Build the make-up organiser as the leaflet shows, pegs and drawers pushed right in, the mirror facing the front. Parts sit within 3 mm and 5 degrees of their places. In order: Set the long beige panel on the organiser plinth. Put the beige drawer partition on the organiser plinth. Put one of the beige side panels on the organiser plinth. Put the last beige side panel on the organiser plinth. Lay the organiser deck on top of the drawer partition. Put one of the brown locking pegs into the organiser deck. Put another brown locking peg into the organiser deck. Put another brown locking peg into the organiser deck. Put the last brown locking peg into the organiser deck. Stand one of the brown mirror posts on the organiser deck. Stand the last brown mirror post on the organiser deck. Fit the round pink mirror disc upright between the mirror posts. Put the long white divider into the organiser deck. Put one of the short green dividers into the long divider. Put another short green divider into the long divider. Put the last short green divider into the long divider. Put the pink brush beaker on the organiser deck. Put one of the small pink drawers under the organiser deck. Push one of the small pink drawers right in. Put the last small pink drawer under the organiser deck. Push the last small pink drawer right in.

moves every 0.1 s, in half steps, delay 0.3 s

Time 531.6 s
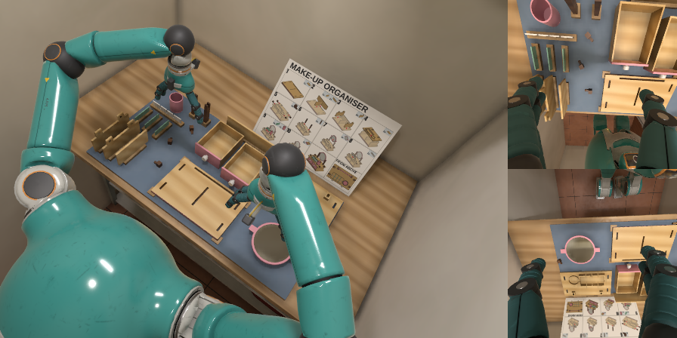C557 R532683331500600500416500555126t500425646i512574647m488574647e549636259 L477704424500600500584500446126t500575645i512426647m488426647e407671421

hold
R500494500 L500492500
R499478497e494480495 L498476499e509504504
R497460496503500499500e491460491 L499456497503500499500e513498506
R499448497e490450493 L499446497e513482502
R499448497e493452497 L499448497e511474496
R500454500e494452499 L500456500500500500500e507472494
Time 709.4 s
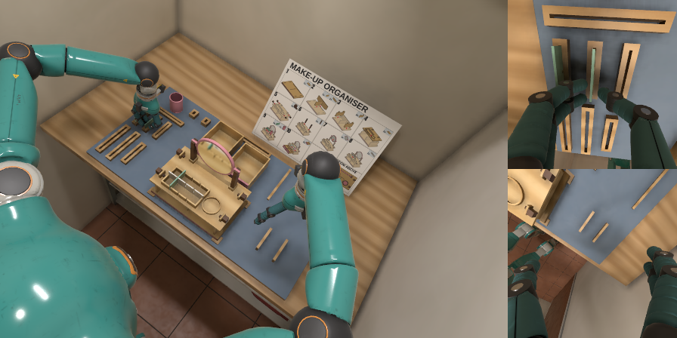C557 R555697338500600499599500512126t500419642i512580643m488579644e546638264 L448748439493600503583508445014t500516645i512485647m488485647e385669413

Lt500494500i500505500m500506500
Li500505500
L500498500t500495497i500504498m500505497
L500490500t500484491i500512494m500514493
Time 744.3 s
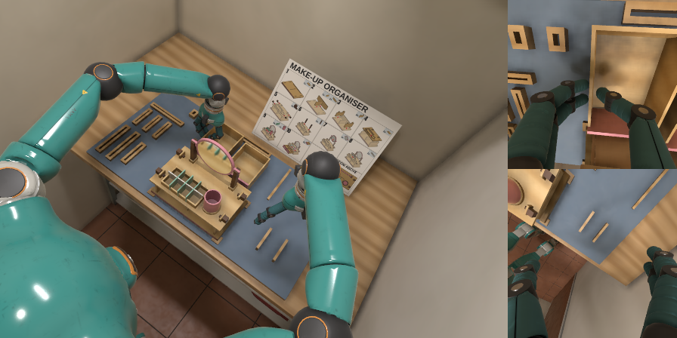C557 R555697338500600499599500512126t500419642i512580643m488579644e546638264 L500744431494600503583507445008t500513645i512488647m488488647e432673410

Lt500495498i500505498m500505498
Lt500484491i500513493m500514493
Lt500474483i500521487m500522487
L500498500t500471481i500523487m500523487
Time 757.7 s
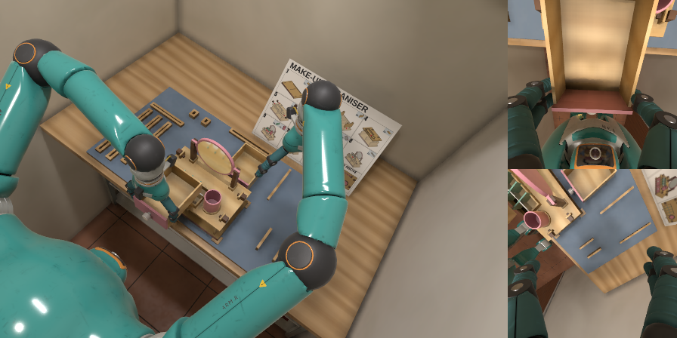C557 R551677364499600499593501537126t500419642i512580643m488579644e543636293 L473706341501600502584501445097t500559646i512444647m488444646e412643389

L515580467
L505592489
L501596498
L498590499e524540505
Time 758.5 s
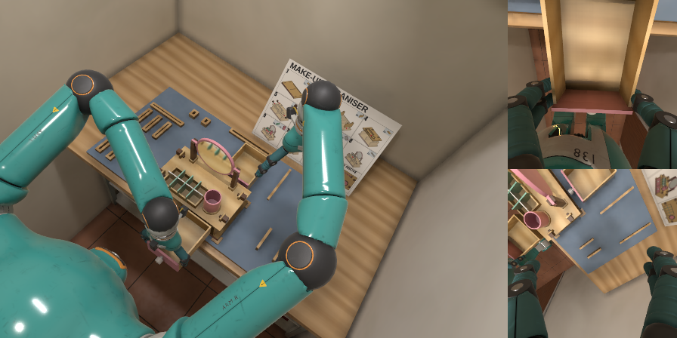C557 R551677364499600499593501537126t500419642i512580643m488579644e543636293 L480734325501600502583500445098t500559646i512444647m488444646e436651381

hold
hold
L506500507
L510500516
L511502519
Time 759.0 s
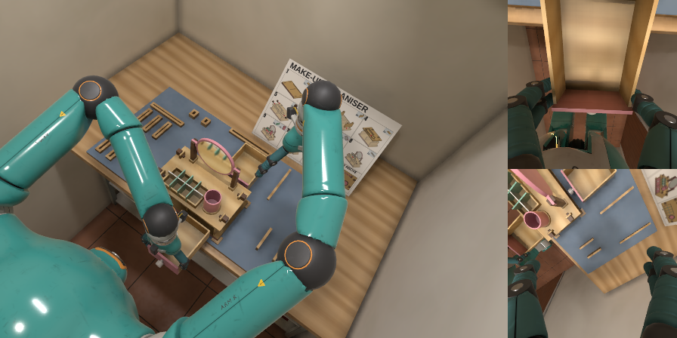C557 R551677364499600500593501537126t500419642i512580643m488579644e543635293 L480740325501600502583500445098t500559646i512444647m488444646e438655381

L510502516500498500500
L511500510
L511498505500500500500
L510500507
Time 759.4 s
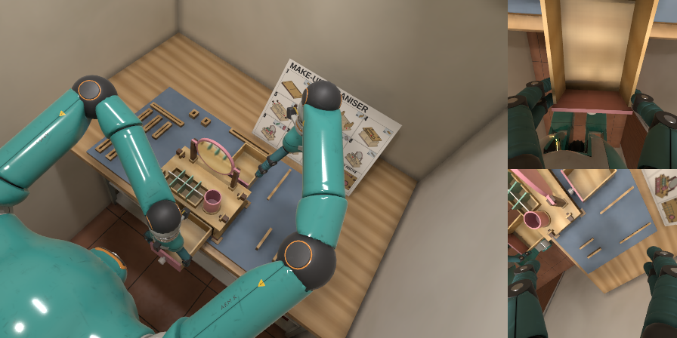C557 R551677364499600500593501537126t500419642i512580643m488579644e543635293 L481740328501600502583500445098t500559646i512444647m488444646e437656382

L510500511
L508500515
L506500516
L504500511
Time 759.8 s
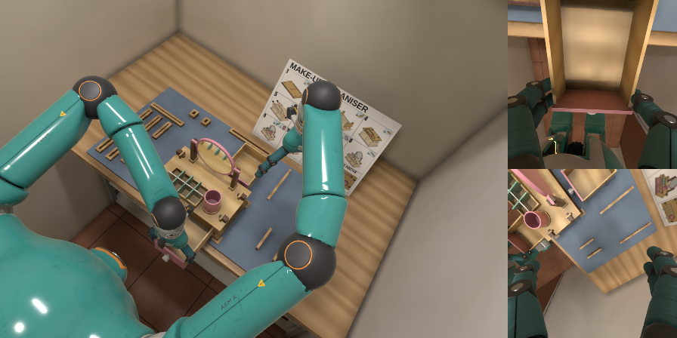C557 R551677364499600500593501537126t500419642i512580643m488579644e543635293 L484740330501600502584500445098t500559646i512444647m488444646e437657382

hold
hold
hold
L513498519
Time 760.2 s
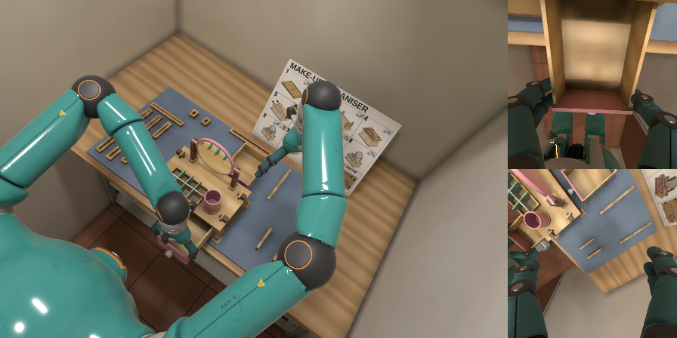C557 R551677364499600500593501537126t500419642i512580643m488579644e543635293 L485740333501600502584500445098t500559646i512444647m488444646e436658383

L526498539
L531500548
L531502548
L528502544
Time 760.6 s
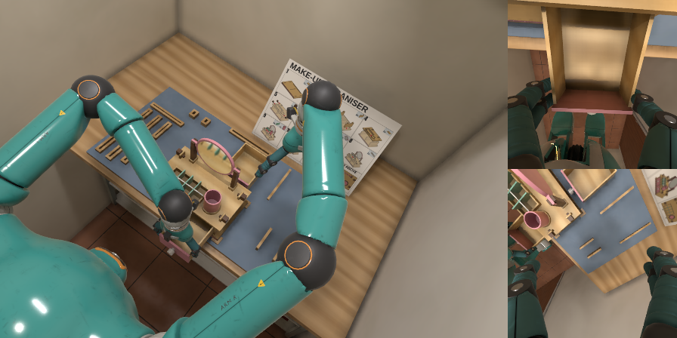C557 R551677364499600500593501537126t500419642i512580643m488579644e543635293 L487740335501600502584500445098t500559646i512444647m488444646e436658384

L522504537t500472500i500522500m500524500
L512502521t500490501i500507501m500508501
Lt500501500i500499500m500499500
L501502503t500502500i500498500m500498500
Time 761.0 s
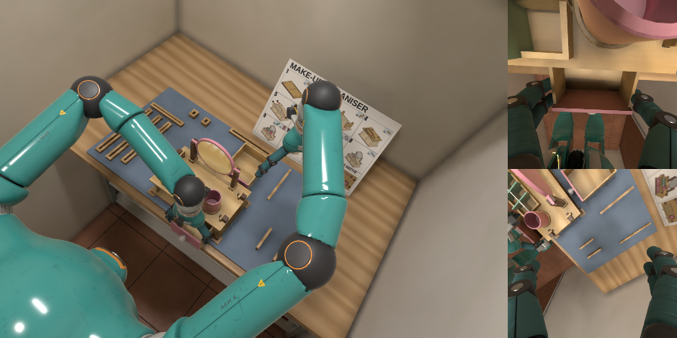C557 R551677364499600500593501537126t500419642i512580643m488579644e543635293 L493740345501600501583500445098t500559646i512444647m488444646e434661385

Lt500502500i500497500m500497500
L500502500t500503500i500496500m500496500
Lt500508500i500490500m500490500
Li500492500m500492500
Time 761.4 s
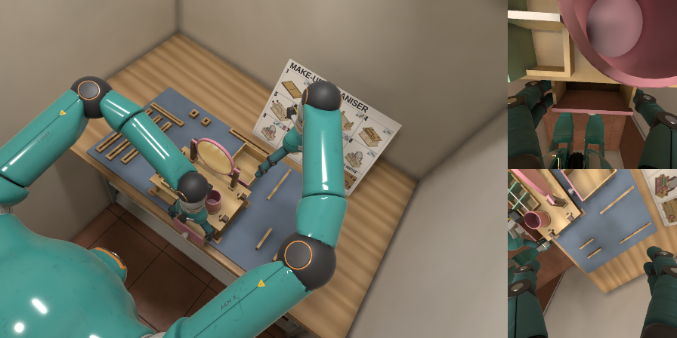C557 R551677364499600500593501537126t500419642i512580643m488579644e543635293 L494741347501600502583500445103t500562645i512442647m488442646e434661386

Lt500504500
hold
Lt500499500
Lt500499500
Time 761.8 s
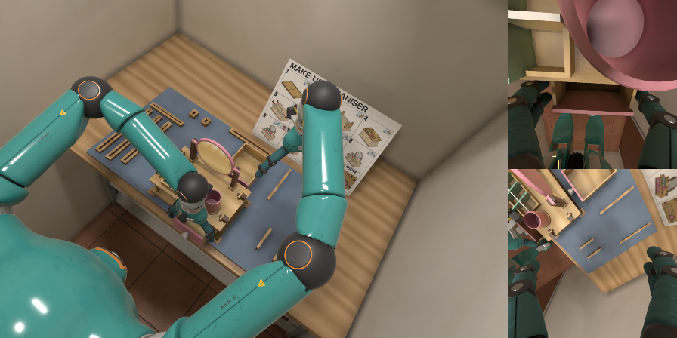C557 R551677364499600500593501537126t500419642i512580643m488579644e543635293 L494741347501600502584500445119t500569645i512433647m488433647e434661386

L498500495
L486500478e503486493
L474500457e507486490
L470500437e517488484
L480502426499500502500
L513504435496500503500
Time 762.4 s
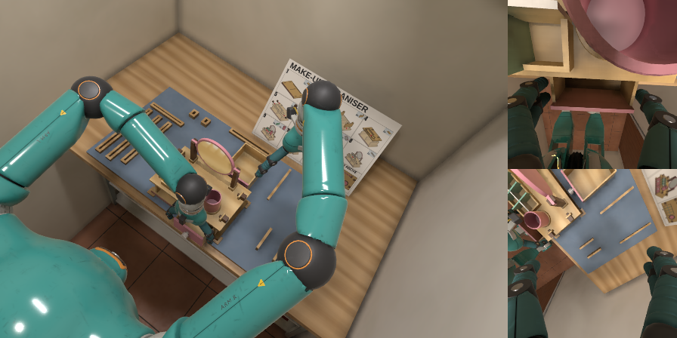C557 R551677364499600500593501537126t500419642i512580643m488579644e543635293 L493741345501600502584500445119t500568645i512433647m488433647e434660385

L544508450496500503500
L556510462496500503500
L552508474
L540504499497500501500
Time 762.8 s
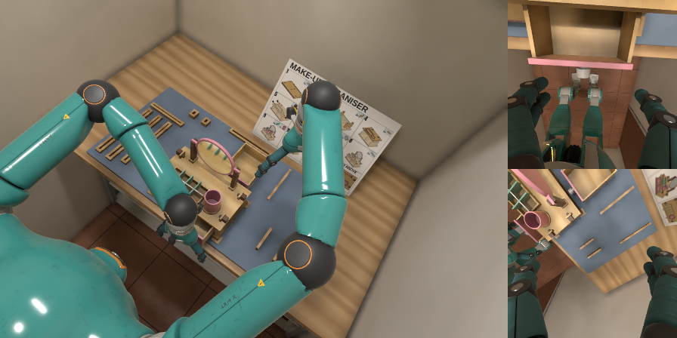C557 R551677364499600499593501537126t500419642i512580643m488579644e543635293 L490741331500600501584500445119t500568645i512433647m488433647e440659380

L529502523
L526500539
L528500544
L524500538
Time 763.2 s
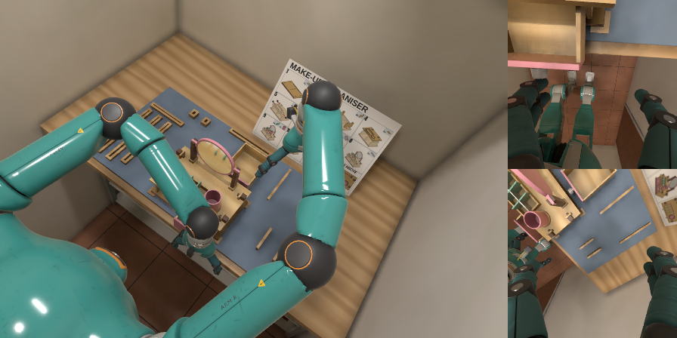C557 R551677364499600500593501537126t500419642i512580643m488579644e543635293 L501743326498600499584501445119t500568645i512433647m488433647e449663374

L516500527
L513500519
L508500515
L506502507
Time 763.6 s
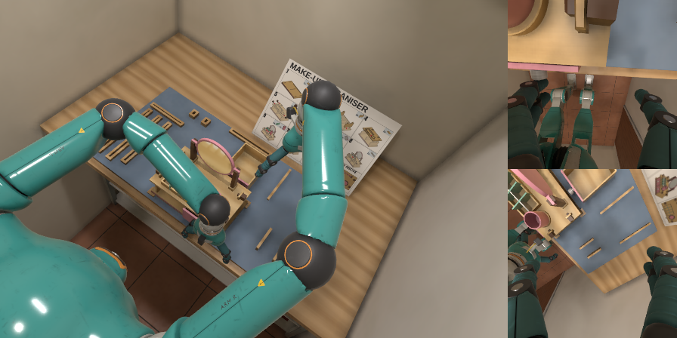C557 R551677364499600500593501537126t500419642i512580643m488579644e543635293 L507743334498600499584501445119t500568645i512433647m488433647e448665375

hold
L501500503
hold
hold
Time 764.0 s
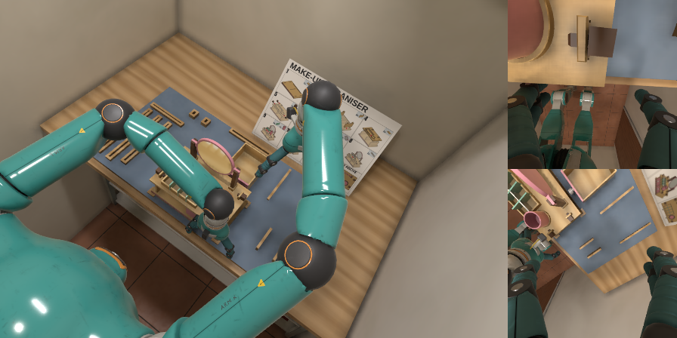C557 R551677364499600500593501537126t500419642i512580643m488579644e543635293 L508743337499600499584501445119t500568645i512433647m488433647e448666376

hold
R502520519500508500500t500512503i500492503m500492503 L497498492
R504542537500518500500t500515503i500488503m500488503 L492492483
R501568554500528500500 L493472486
R495580562500536500500t500504501i500492501m500493501 L495446497
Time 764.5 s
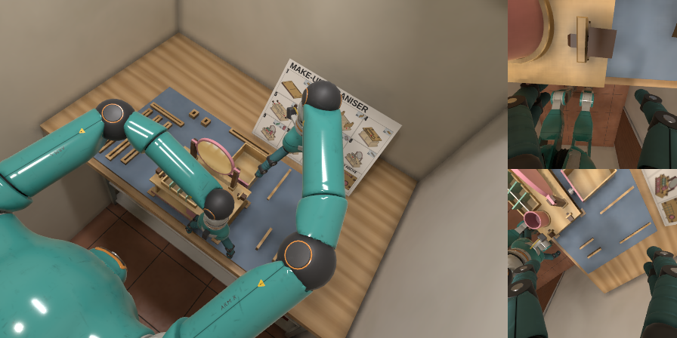C557 R551677365499600500593501536126t500419642i512579644m488579644e543635293 L508743337499600499584501446118t500568645i512433647m488433647e448666376

R484588561501542498500t500501500i500495500m500496500 L480424510e474448508
R474590559501544498500i500497500m500497500 L457420522e455442521
R462590553503546499500t500501500 L430440536e432458541
R451588548503546499500t500503502i500495501m500495501 L412468547
